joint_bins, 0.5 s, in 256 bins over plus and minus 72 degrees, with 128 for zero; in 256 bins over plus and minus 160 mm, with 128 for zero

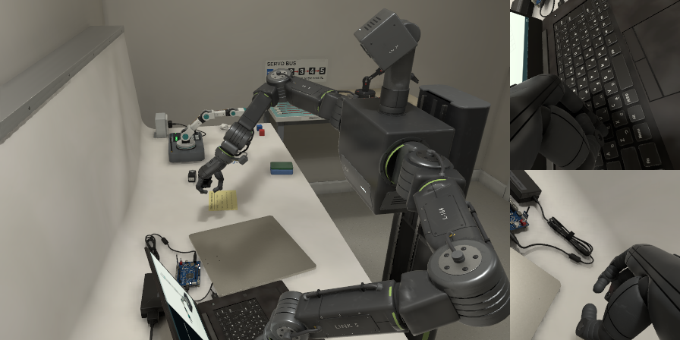R joints 106 65 -123 122 -129 48 -116, 495 -240 891, 0 1 -100, 98 18 0, 7, tips 15 25 91, 15 54 92, 6 36 62, -8 34 55, -18 33 50. L joints 94 77 -125 108 92 -40 -30, 408 340 783, -14 22 -97, -54 80 26, 0, tips 18 -37 68, 15 -41 105, 5 -36 62, -8 -34 55, -18 -32 50. Torso joints 680. Base. Camera 550 901 1525, -15 -89 -44, -99 17 1

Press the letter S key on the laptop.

128 128 128 128 128 128 128 23 128 128 128 128 128 128 128 128 128 128 128 128 128 128 128 128 128 128 128 128 128 128 0 128 128 128 128 128 128 128 128 128 128 128 128 128 128 128 128 128 128 128
